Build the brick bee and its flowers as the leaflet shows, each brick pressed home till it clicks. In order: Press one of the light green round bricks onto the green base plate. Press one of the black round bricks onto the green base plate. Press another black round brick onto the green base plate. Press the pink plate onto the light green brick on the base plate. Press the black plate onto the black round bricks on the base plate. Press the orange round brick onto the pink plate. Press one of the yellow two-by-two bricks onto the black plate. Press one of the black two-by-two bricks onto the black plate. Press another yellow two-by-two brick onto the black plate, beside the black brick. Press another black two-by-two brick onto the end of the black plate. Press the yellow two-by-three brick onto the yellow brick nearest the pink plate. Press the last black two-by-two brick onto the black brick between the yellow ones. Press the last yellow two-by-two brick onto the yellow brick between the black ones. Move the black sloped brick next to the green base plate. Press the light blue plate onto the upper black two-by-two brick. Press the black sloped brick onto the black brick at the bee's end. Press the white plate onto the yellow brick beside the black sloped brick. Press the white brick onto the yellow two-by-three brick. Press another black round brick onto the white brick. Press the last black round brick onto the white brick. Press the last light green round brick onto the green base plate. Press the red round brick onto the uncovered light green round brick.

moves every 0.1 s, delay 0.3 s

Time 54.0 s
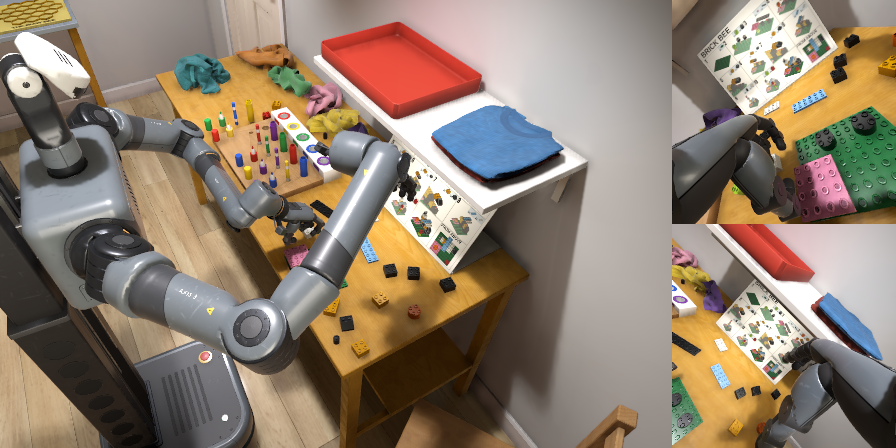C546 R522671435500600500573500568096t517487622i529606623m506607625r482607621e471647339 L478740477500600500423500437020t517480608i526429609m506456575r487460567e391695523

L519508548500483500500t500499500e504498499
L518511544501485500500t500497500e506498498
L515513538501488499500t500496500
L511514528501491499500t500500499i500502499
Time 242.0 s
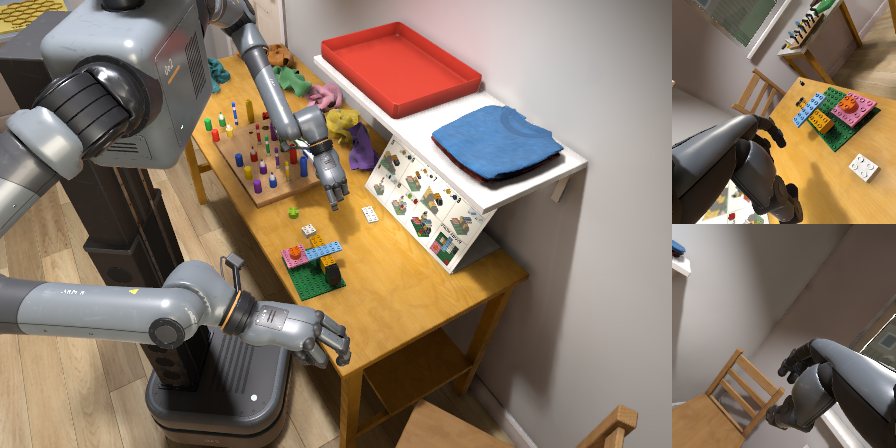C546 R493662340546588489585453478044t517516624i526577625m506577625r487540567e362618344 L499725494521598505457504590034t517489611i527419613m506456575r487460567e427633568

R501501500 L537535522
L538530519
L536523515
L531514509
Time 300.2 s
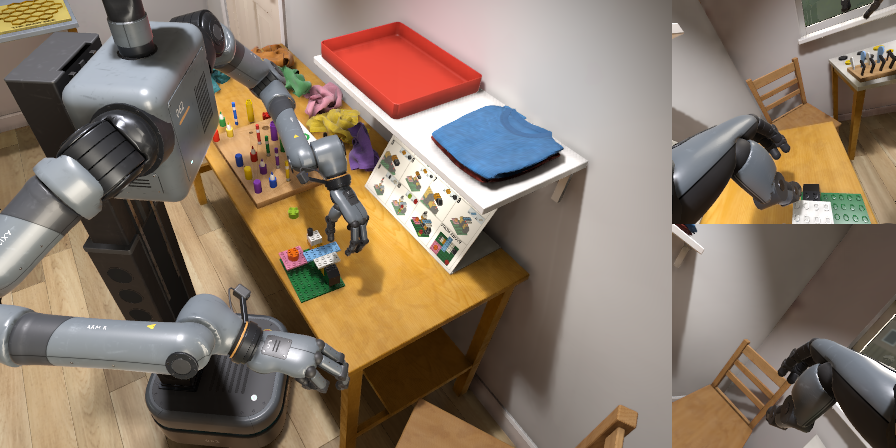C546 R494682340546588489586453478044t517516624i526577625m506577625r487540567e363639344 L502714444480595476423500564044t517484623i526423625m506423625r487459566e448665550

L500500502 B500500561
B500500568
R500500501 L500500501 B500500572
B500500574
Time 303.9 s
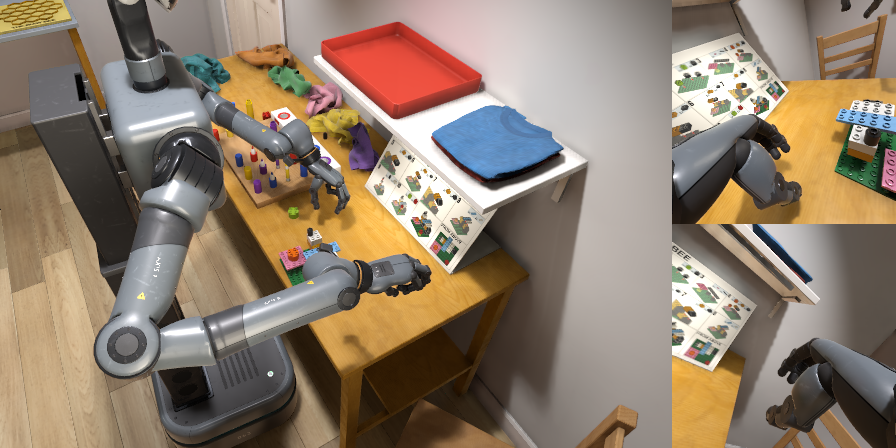C546 R536702402545588513585453523044t517516624i526577625m506577625r487540567e420659341 L493734498495595470401500515042t517483623i526424625m506424625r487459566e393686562

L511506523500482500500t500498500i500503500m500504500r500501500
L512506523500481500500t500497500m500505500r500500501
L511506523501481500500i500501500m500501500r500500501
L511506522501481500500t500491498i500504498m500504498r500499499
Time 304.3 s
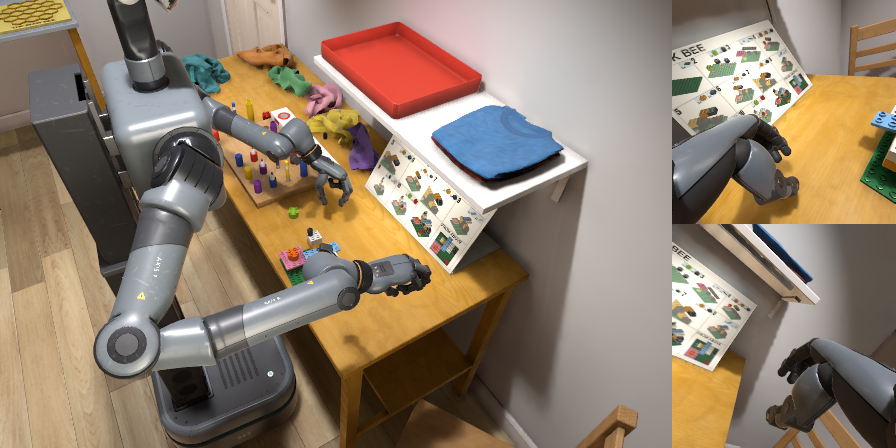C546 R536702402545588513585453523044t517516624i526577625m506577625r487540567e420659341 L498736507503595469400500491026t517474623i525431624m506431624r487460565e390690558

L511506521500481500500t500501500i500501500m500501500r500500501
L511505521500481499500t500496499i500504499m500504499r500500499
L510505521501481500500t501492498i500505499m500505499r500500497
L510504521501481500500t500501501i500499501m500499501r500501500
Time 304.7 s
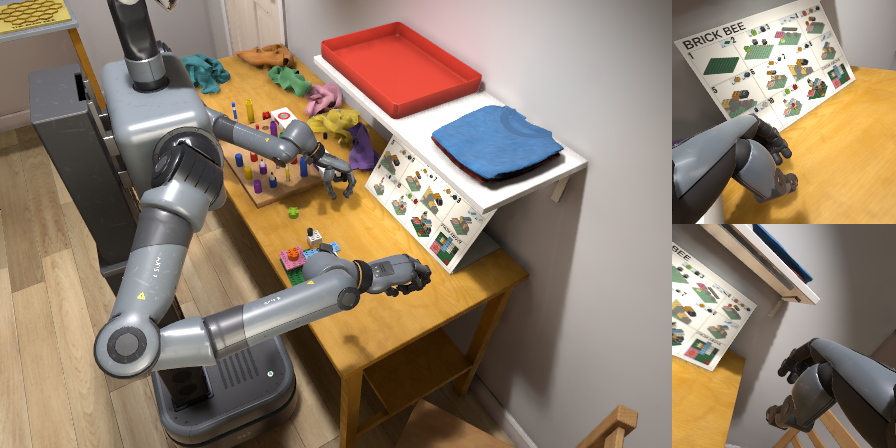C546 R536702402545588513585453523044t517516624i526577625m506577625r487540567e420659341 L503738516511595471407500464018t517470622i525435624m506435624r487459566e389695552

L509504520500481500500m500497501r500500501
L508504520500481500500i500496501m500496501r500500502e507507488
L508503518501481500500e509506489
L508502518501481499500
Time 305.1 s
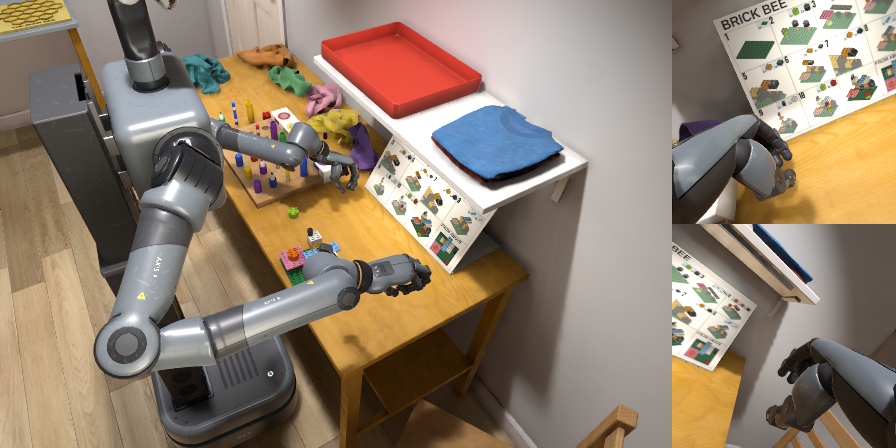C546 R536702402545588513585453523044t517516624i526577625m506577625r487540567e420659341 L507740526519595475421500439018t517470623i525435625m506436624r487460566e391699545

L507501517501481500500
L506501516501482500500
L505500515500482500500
L504500514500481500500
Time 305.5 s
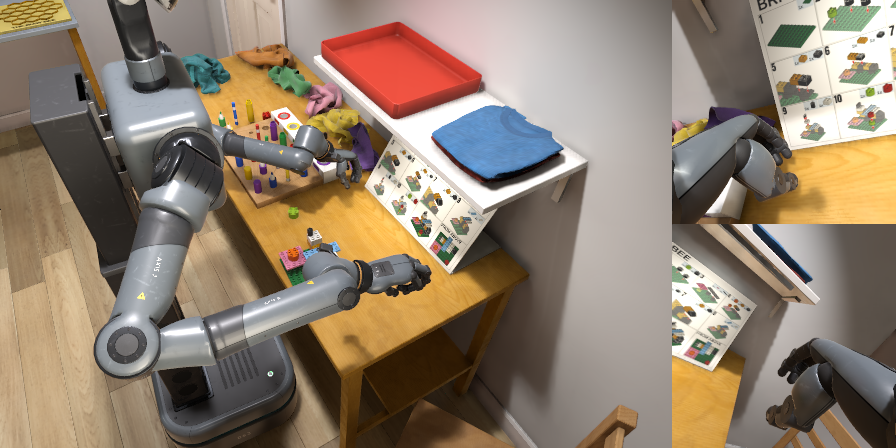C546 R536702402545588513585453523044t517516624i526577625m506577625r487540567e420659341 L511741534525595482442500419021t517472624i525434625m506434625r487460566e395701539

L504498513501481500500
L503498512501481500500
L502498511500482500500e515500491
L501498511500482500500e515500492
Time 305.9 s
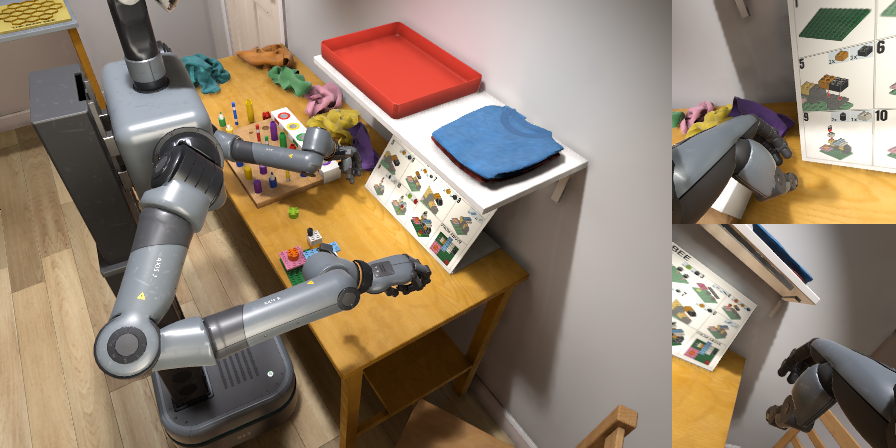C546 R536702402545588513585453523044t517516624i526577625m506577625r487540567e420659341 L513741540529595490467500406021t517472624i525434625m506434625r487460566e401703533

L501498511501481500500e517498494
L501498510501481500500e518495501
L500498510500481500500e518494504
L498499512500482500500e517494506
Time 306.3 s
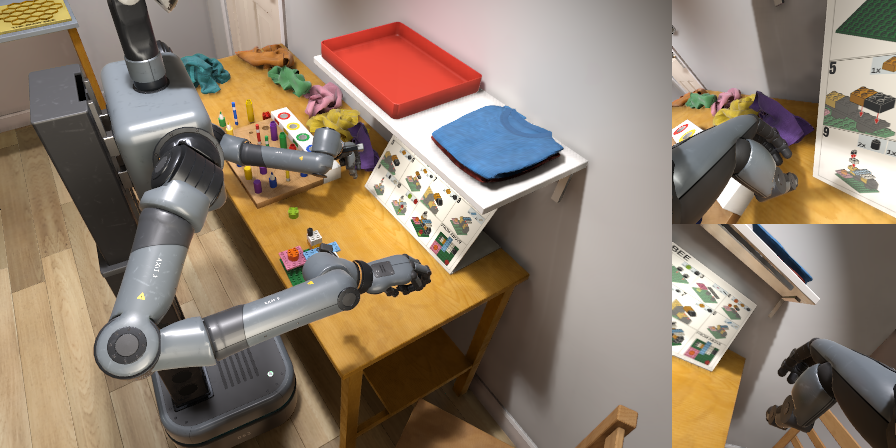C546 R536702402545588513585453523044t517516624i526577625m506577625r487540567e420659341 L513740546531595499494500400021t517472624i525434625m506434625r487460566e407703530

L496498516500482501500e514494504
L494497521500482501500
L490498528500482500500
L486500536500482500500
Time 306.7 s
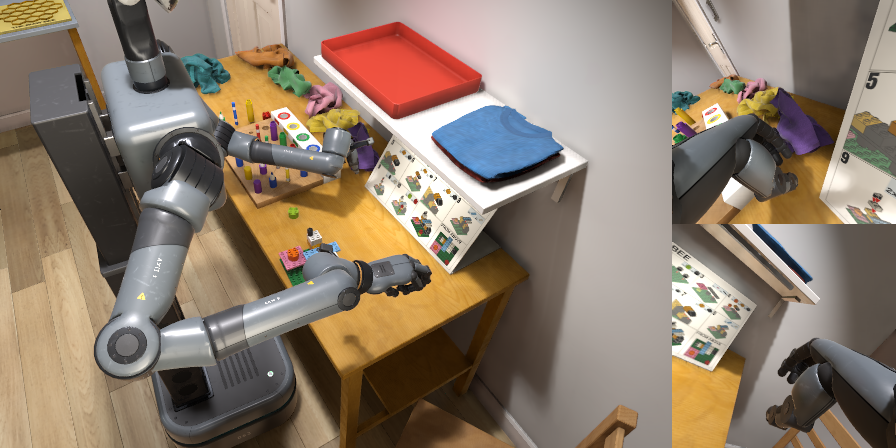C546 R536702402545588513585453523044t517516624i526577625m506577625r487540567e420659341 L513739550531595506519501402021t517472624i525434625m506434625r487460566e413701531

L484500542501482500500
L482501545501481500500
L480502546500481500500
L480503546500481501500
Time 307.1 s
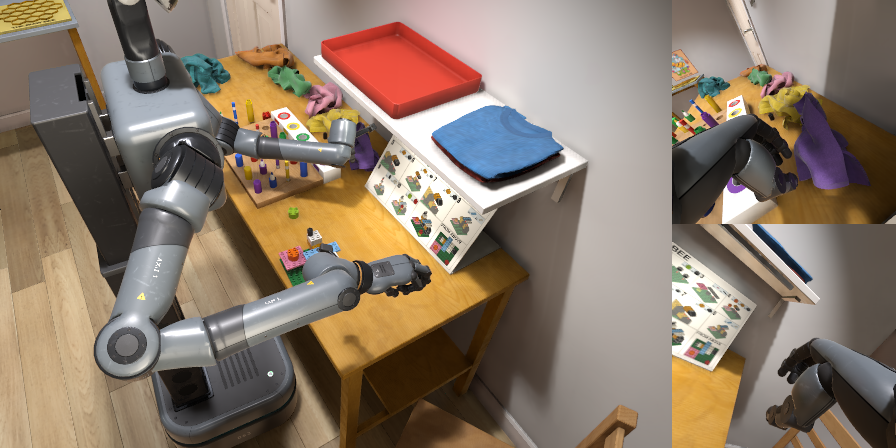C546 R536702402545588513585453523044t517516624i526577625m506577625r487540567e420659341 L507739566527595515548500412021t517472624i525434625m506434625r487460566e416699533

L480503546500481501500
L481503545500482500500
L481504544501483500500
L482504541501484500500
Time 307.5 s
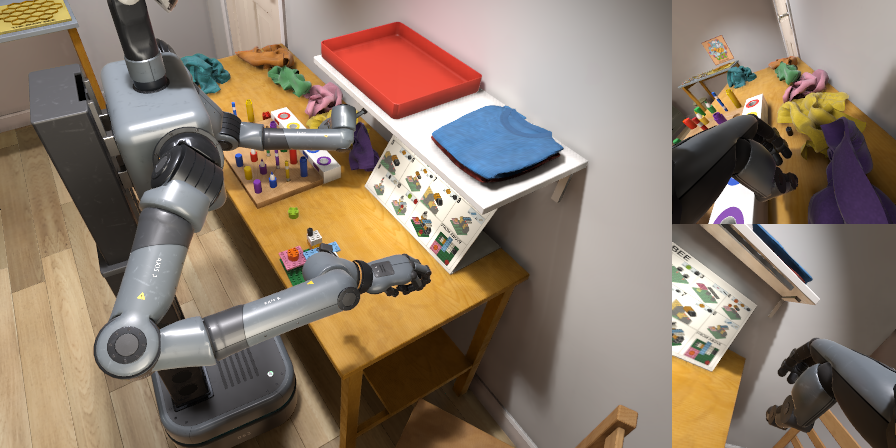C546 R536702402545588513585453523044t517516624i526577625m506577625r487540567e420659341 L499740584522595522568501427021t517472624i525434625m506434625r487460566e418698535

L485505533500487500500
L490505523500490500500
L495503512
hold
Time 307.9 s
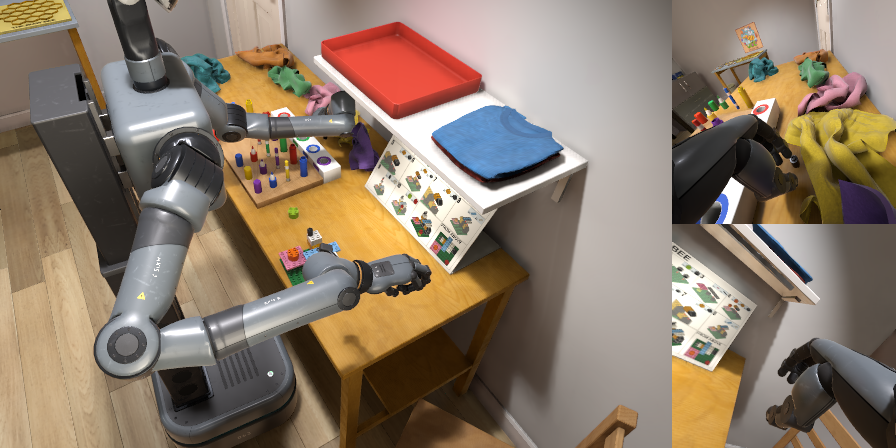C546 R536702402545588513585453523044t517516624i526577625m506577625r487540567e420659341 L491741603516595526584500446021t517472624i525434625m506434625r487460566e422694540

hold
L500500500
hold
L500500500500499500500
hold
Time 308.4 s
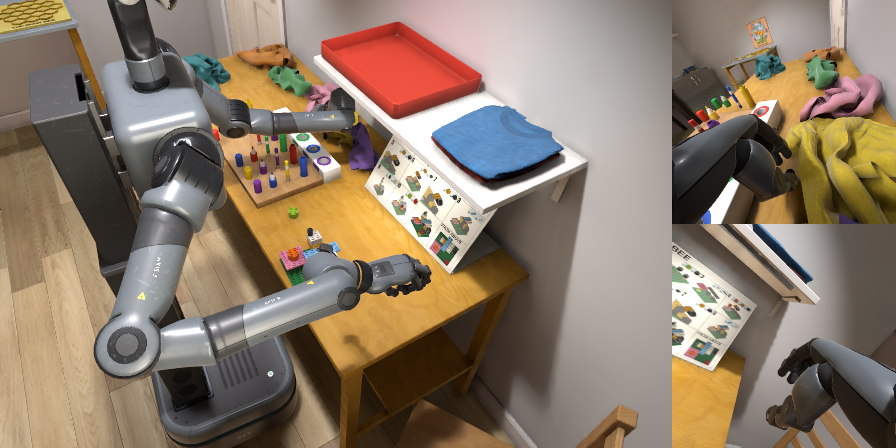C546 R536702402545588513585453523044t517516624i526577625m506577625r487540567e420659341 L489743607515595527588500452021t517472624i525434625m506434625r487460566e424692542

L500499500500500500500
L499501500
L499508500
L499514500
L499516500
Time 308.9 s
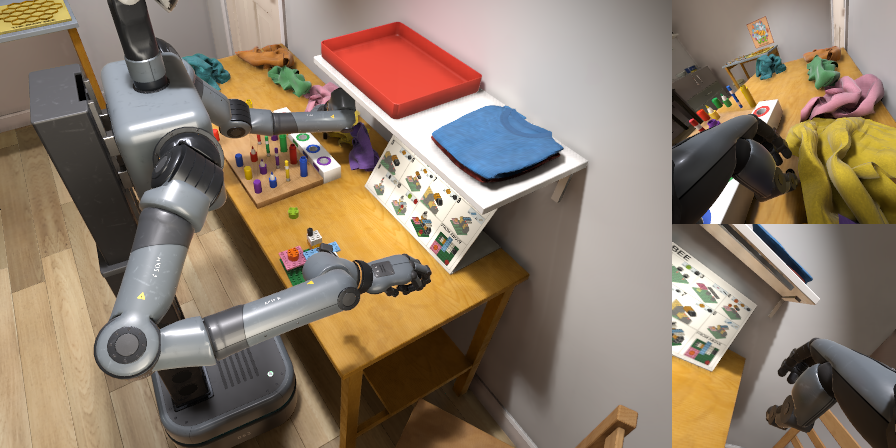C546 R536702402545588513585453523044t517516624i526577625m506577625r487540567e420659341 L489743608514595528588500452021t517472624i525434625m506434625r487460566e424692542

L499515500
L500510500
hold
hold
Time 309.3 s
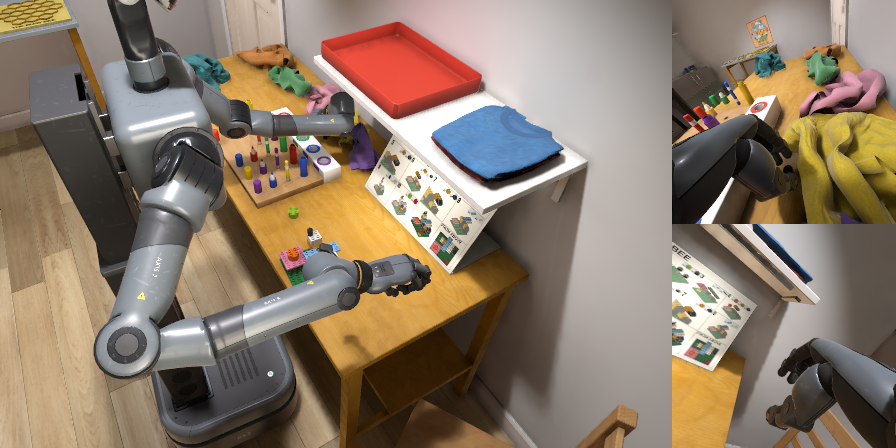C546 R536702402545588513585453523044t517516624i526577625m506577625r487540567e420659341 L488748608514595528588501452021t517472624i525434625m506434625r487460566e425692541

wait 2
L500501500t500494500i500505500m500505500
hold
Li500505500m500505500
L499499500t500495500i500505500m500505500
